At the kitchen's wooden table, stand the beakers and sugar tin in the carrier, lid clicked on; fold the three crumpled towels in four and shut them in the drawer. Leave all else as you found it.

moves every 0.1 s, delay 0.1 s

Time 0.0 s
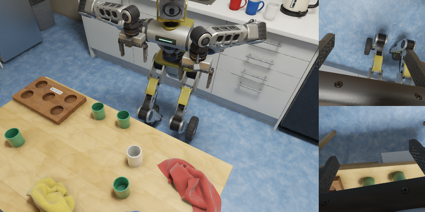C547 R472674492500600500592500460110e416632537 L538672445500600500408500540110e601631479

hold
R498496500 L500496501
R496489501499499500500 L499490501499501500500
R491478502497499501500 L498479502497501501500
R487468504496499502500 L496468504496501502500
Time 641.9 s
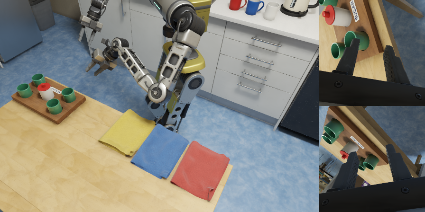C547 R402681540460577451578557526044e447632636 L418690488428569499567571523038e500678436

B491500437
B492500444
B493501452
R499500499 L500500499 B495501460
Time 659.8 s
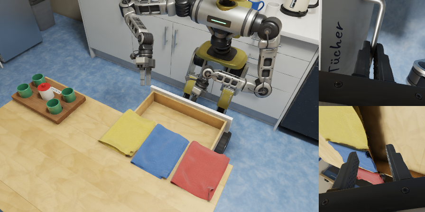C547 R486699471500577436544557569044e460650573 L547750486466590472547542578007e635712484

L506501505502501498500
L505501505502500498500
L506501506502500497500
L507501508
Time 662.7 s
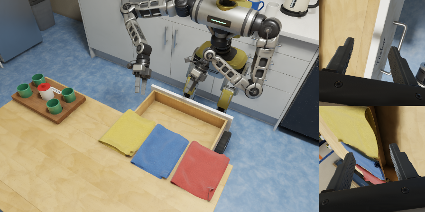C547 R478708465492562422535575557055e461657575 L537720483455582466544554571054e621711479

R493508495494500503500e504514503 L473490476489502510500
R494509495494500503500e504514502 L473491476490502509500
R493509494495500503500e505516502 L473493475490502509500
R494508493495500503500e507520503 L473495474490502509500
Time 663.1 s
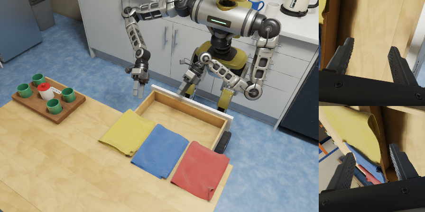C547 R475712463489555417531581550055e463663576 L525716473443569456537570561054e618708474

R496508493494499503500e513530506 L474499473490502508500
R494508495494499503500e518537510 L475503471491502507500
R492509496495500503500e520536509 L476506470492502507500
R491509496495501504500e520532506 L476507469492502507500
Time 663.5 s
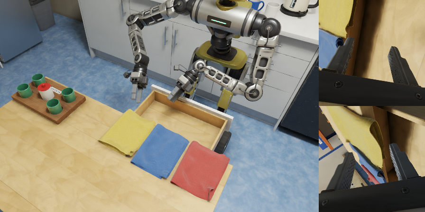C547 R473715461488549414527585544055e467673578 L514717462435557450531580551054e617706470

R492509495494501504500e519527504 L476507470492502506500
R493509495494500503500e518524502 L477507471492502506500
R494508495495500503500e516520501 L478506473492501506500
R494507496496500503500e513516500 L481506476493501505500
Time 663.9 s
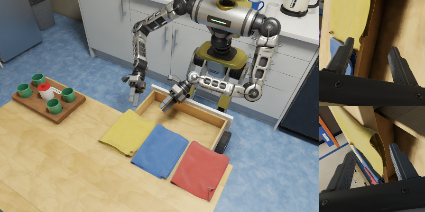C547 R469720458485540410522590537055e477687579 L502720448428543445524589538054e613703466

R495506497496500502500 L485504481495501504500
R497505498497500501500 L488504485496501503500
R498502498498500501500 L491503489497501502500
Re506506499 L494502492
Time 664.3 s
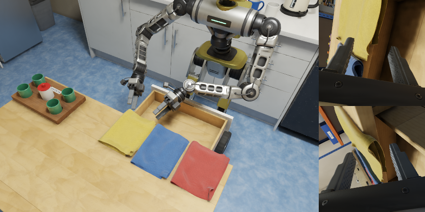C547 R467722457485536408520592533055e480690579 L497722441426536443520593532054e610702466

R500501499 L497501497500500501500
R500501500
hold
L500500500
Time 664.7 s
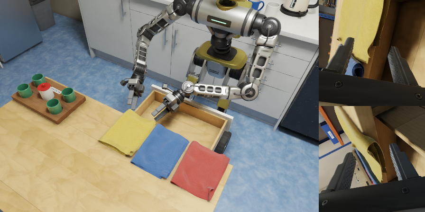C547 R467722457484536408519593532055e481692579 L496722440425535443519593532054e609702466

R500500499500500500507 L499500499500500500507
R499501494 L496501496
R499502489 L492503493
R498504485 L488505490
R497505483e507510483 L486505489
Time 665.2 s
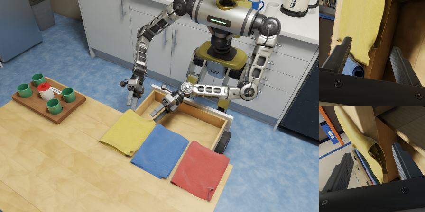C547 R467722455484536408519593532062e481693577 L494723438425535443519593532061e607701466

R497506482500501500500 L485506489
R497505483 L486506489
R497503486e504505485 L489504491
R499503490e504505490 L492503494
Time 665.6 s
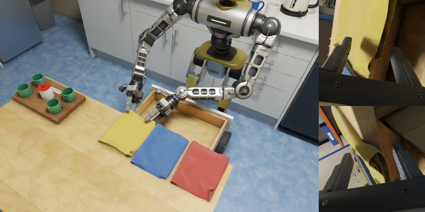C547 R465725446484535408520593532062e484697567 L487725433425535443519593532061e599698467

R499501495e503503495 L496501496
Re501501498
hold
R500501500
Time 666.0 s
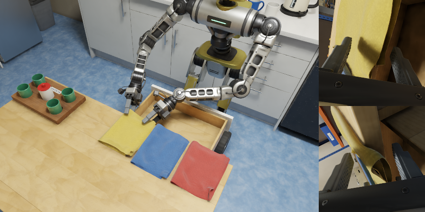C547 R465725444484535408520593532062e485698566 L485726432425535443519593532061e598698467

R500500500500500500485 L501500501501500499485
R501499501 L501499502
R501498503499500500482 L501498502500500500482
R501498503e504503504 L501498502
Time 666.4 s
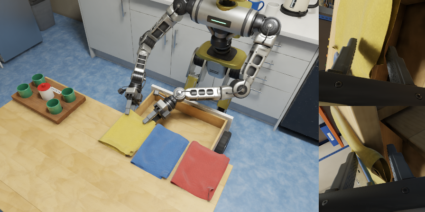C547 R465725445484535408520593532032e485698566 L485725432426536443520593532032e598698466

R502498503500500500490e505504503 L502497502500500500490
R502497502500500500490e505504502 L502497503500500500490
R502498503500500500491e505504502 L502499503500500500491
R501497502500500500491e504503502 L501497503500500500491
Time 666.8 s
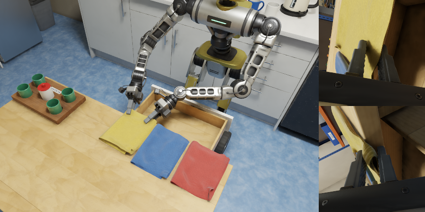C547 R466724446484535408520593532019e487699567 L486724433426535443520593532018e599698466

R501500502501500500495e504503502 L501500501500500499495
R501500501501500500495 L501500501500500500495
R501503501
L501504500501500499500
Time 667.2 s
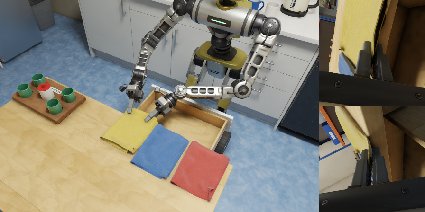C547 R466722446483534408519593531005e488700568 L486722434425534443519593531005e600698466

hold
R500503501501500499490
L501503500501500499490
hold
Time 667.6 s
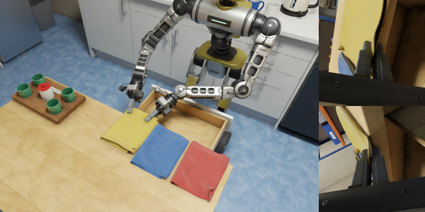C547 R466722446484534407519593531004e488700568 L486722434425534443519593531005e600698466

R500504500501500500500
hold
R500504501
R500503501502500499500 L501503500
R500499501503500499500 L501499500503499498500
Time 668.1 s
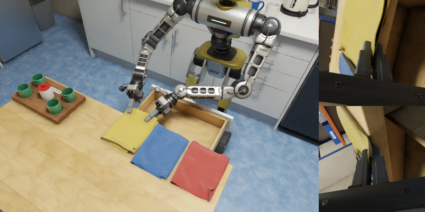C547 R466722446483534407519593531004e488700568 L486722434425534443519593531005e600698466

R501493502505500498500 L501494500505499497500
R501487502507500496500 L501488501507500496500
R500481502509500495500 L501481501509500495500
R501477502510500494500 L501476501510499494500
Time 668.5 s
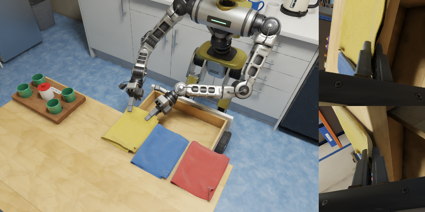C547 R467719447485540410522590536004e487699568 L487719435427540445522590536004e599697464

R502475502511500494500e482484490 L502475502511499493500
R503475503512500494500 L503475503512499493500
R503475503513500493500 L504475502512499493500
R504476502513501493500 L504476502511499492500
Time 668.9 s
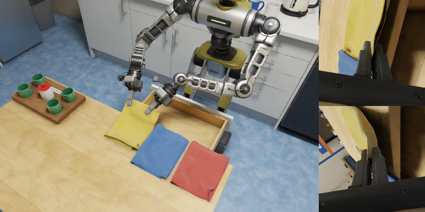C547 R468709448489555417530581550004e480693564 L488709436432556452530581551004e596691458

R504476502512501494500 L504476502511499492500
R504476502512501494500 L505476501511499492500
R505476502513501494500 L505475501511499492500
R505476502513501495500 L506476501511498492500
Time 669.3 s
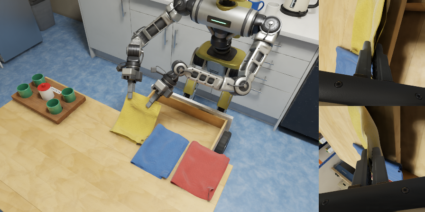C547 R469698449494570429539567563004e475687555 L490698436440570462539567563004e591683455

R506476502513501495500 L506476502511498492500
R506477502513501495500 L506476502511499491500
R506478503513501496500 L506478502510499491500
R505480503512501496500 L506480502509499492500
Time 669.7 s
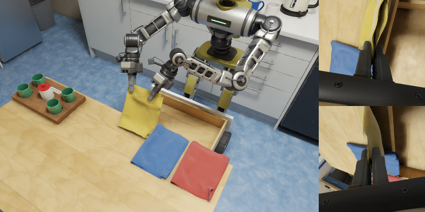C547 R472687450500582443544551574004e472678543 L492687437450583473545551574004e584674453

R505483502509501496500 L506483502508499494500
R504487501506501498500 L504487501506499496500
R502491501504501499500 L502491501503499497500
R500495500 L501495500
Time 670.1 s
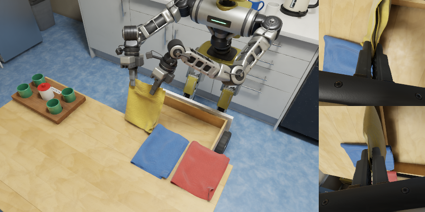C547 R474680450504589455548538579004e471672535 L494680438459589483548537579004e580666452

hold
R500500500
hold
hold
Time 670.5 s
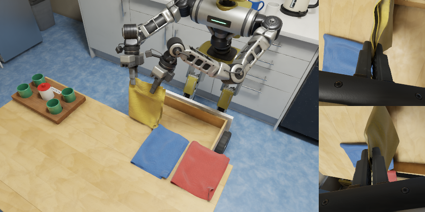C547 R475678450504590456548537579004e471671533 L495678438460590483548536580004e579665452

hold
hold
hold
hold
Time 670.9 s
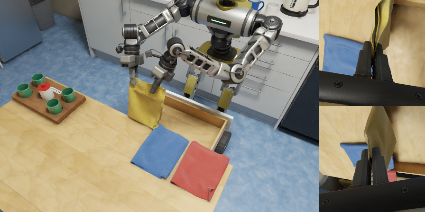C547 R475678450504590456548537579004e471671533 L495678438460590483548536580004e579665452

hold
hold
hold
hold
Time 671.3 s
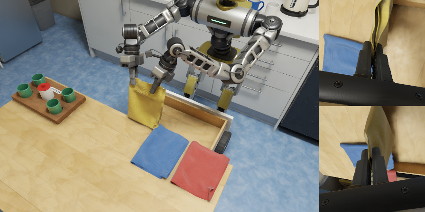C547 R475678450504590456549537579004e471671533 L495678438460590483548536580004e579665452

hold
hold
hold
hold
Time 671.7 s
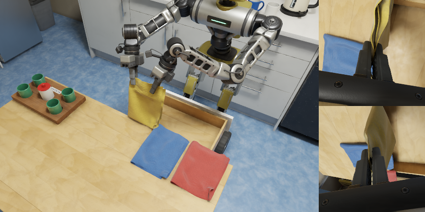C547 R475678450504590456549537579004e471671534 L495678438460590483548536580004e579665452

hold
R502498504502500499500 L503498504502500499500
R504497508504500499500e496492501 L505496509503500497500
R506498512507500498500e493487502 L507498512506500495500e498494500
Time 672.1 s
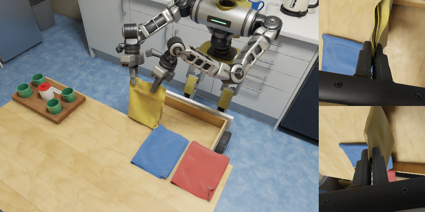C547 R475678452505591458549534580004e471669534 L496678440461591485549534581004e579665453

R507502513510500497500e493486501 L508502513508500494500e499492498
R507509512509501497500e494489503 L507509512507499494500e501495497
R506515510507501498500e494494507 L506515510505499494500e501501499
R503521506e495498509 L503520506
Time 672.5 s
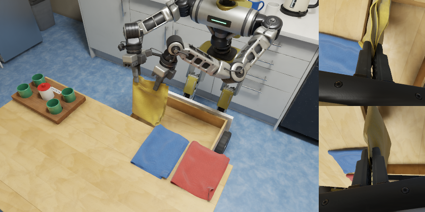C547 R479681457508595470551522583004e468665536 L499681445469595493550522584004e579663452

R501524502501500501500e497503510 L501525502499500499500
R499526499499500502500e500509508 L500526498497500500500
R498526497499500502500 L499526496497500500500
R497526495498500502500 L497526495497500500500
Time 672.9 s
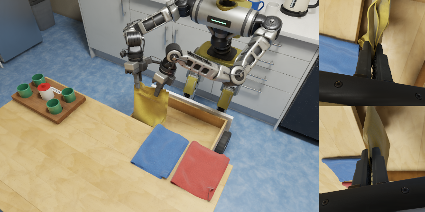C547 R479691457506595469550523583004e467667539 L499691445470595491551524583004e581668452

R496525494497500503500 L497525494497500501500
R496523495497501503500 L497522494496499501500
R497520495498501503500 L497520495496499501500
R497516496498500502500 L498516495
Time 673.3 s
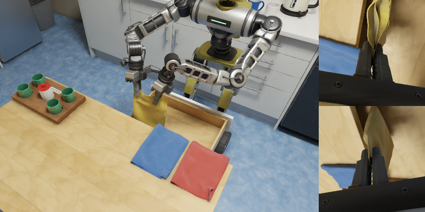C547 R477701455503594466550528582004e468672541 L497701443469594486550529582004e583672453

R498512497499500501500 L499512496499500500500
R498506498 L499506498499500500500
hold
hold
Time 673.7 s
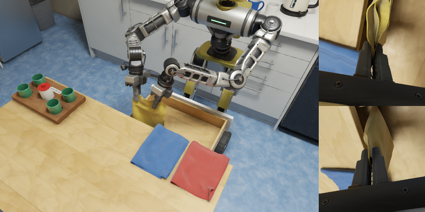C547 R476706453501593464550530581004e469674542 L496706441468593484549531581004e583675454

R500500501 L501500500
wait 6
R500504501500500501500 L501504501500500500500
R501509503499500501500 L502509502
R503514505499500500500 L503514504500500501500
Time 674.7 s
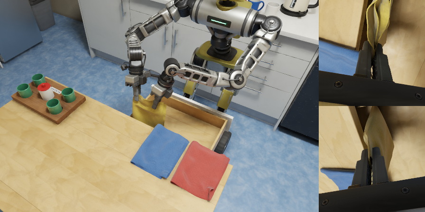C547 R477707454501593464549531581004e469675543 L497707442468593484549531581004e584676454

R503517507498500500500 L504517506499501502500
R505520510 L506520509
R507522512 L507522512500500501500
R508523514500499499500 L508523514
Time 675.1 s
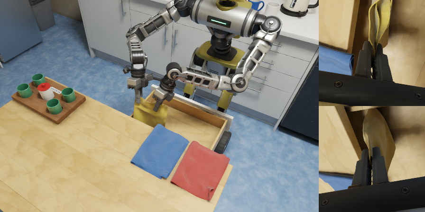C547 R478713456501592462549533581004e470677548 L498714444466592484549533581004e587680455

R508524516 L509524515
R509524516 L509523516501501500500
R509523516 L509523516
R509523516500500499500 L510523515501500500500
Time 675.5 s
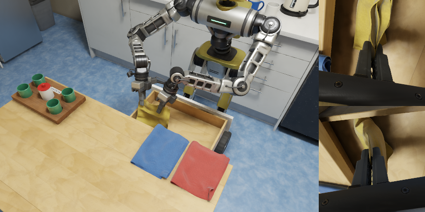C547 R483725464502592462549533581004e471682557 L503725451465592485549532581004e593689458

R509523516501500499500 L510523516501500500500
R509523517502500499500 L510524517502500499500
R509523517502500499500 L510523516502500498500
R509523517502500499500 L510522516502500498500
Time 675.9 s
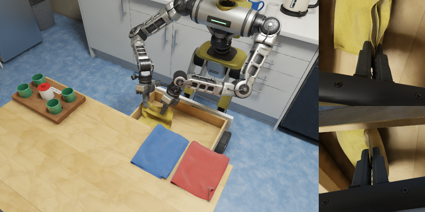C547 R486734470503593463549531581004e472684562 L506734458465593486549531581004e597694461

R509521516503500499500 L509521515502500499500
R508519514503500499500 L508519514502500499500
R506516512502500499500 L507517512502500499500
R505513510 L506513509502500499500
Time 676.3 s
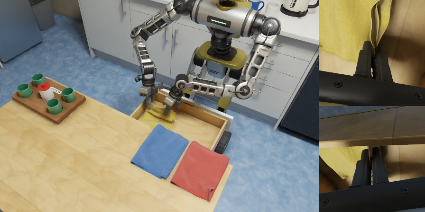C547 R490743476505594466549528582004e474686566 L510743464467594489550528582004e601698464

R504509507501500499500 L505509507
R502505504 L503505504
L501502501
hold
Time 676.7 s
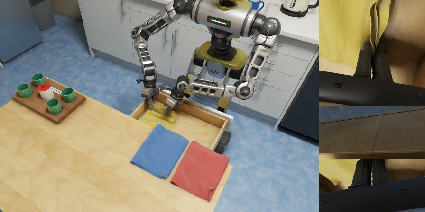C547 R492747480506594467550526583004e475687568 L512748467467594490550526582004e602700466

hold
hold
R500499501500500500529 L501499501500500499528
R501498503 L502498502
R503496506 L503496506
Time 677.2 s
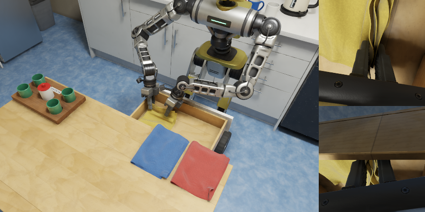C547 R492747480506594467550526583033e474687569 L513747468468594490550526582033e602700466

R505493508 L505494509
R507490511 L506490512
R508488513 L507487513
R508484513 L507483513
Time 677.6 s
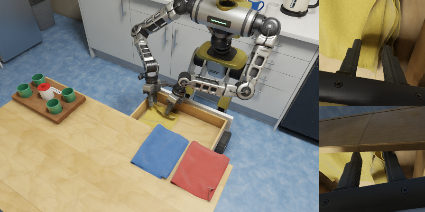C547 R495744484506594467550526583033e474686571 L515744472468594490550526582032e603700466

R507480511 L506480511
R504478507 L504478507
R502477504e493488500 L502477503
R500478499 L499478500
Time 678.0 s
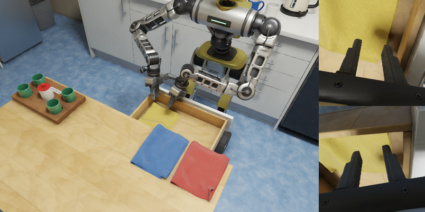C547 R497735488506594467550526583033e472682575 L518735476468594490550526582032e604700465

R498482497 L498482498
R499490497 L498490498
L499496499
hold
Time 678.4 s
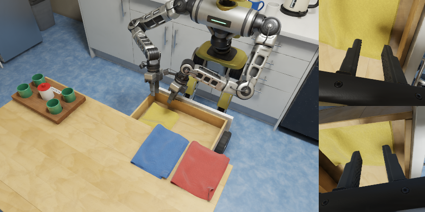C547 R497729487506594467550526583033e470679574 L517729475468594490550526582032e602698464

R500500500
R500499499500500500528 L500500499500500501529
R501498495498500501500 L502498494499500502500
R502495489496499501500 L505496488496500502500
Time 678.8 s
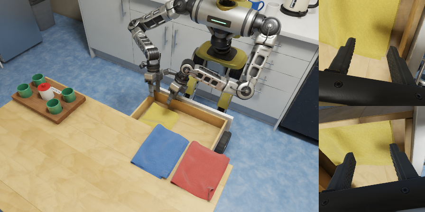C547 R497728487506594466550526583061e470679574 L517728475467594490550526582061e602698464

R503492483492498501500 L508494480493500505500
R503490478488498501500 L509492475490501507500
R504489474485498501500 L511490471488501509500
R504487471484497502500 L511489467487501510500
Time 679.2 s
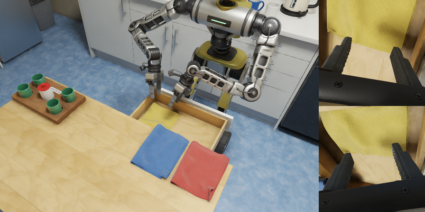C547 R498724477505587451547541578061e471681572 L521724463457587477547543577061e611697458

R505487469483497502500 L512490465487501510500
R505489468483497502500 L512491464486501510500
R504492467484497503500 L512493463486500510500
R504495466485497505500 L512495463486501509500
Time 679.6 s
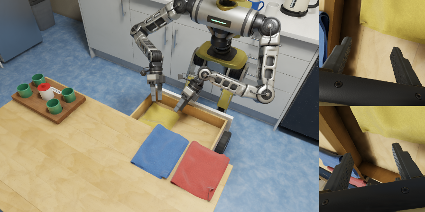C547 R500720465505574433542559569061e473685570 L525721450445575464541562567061e622696455

R504498465485497506500e511514486 L512498462486501509500
R504499465485497506500e512514486 L511500462486501509500
R504500465485497506500e513515486 L511500463486501509500
R504501467485497505500 L511500465486500509500
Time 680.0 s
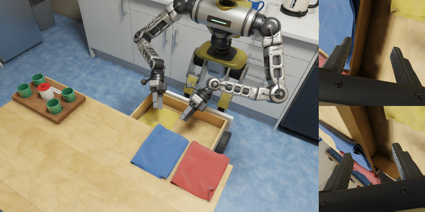C547 R501719449502558419533576556061e478691564 L530720433435558450532580552061e636694453

R503499470486497505500e519517488 L510499468486500509500
R502499474487498505500e523518490 L509499472488501508500
R502501480491499504500e520516491 L508500478491501505500
R502501485495499502500e515511492 L506500484495500503500
